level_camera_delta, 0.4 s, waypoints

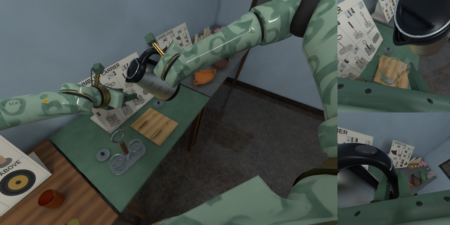R -10 268 518, -10 32 94, 59 -74 32, 17. L -163 373 425, 36 56 75, 90 0 -43, 57. Base. Camera 1464, 0 75 66, 100 0 0

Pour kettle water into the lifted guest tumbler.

R500497498499500500483 L500499498500500500496 B500500500
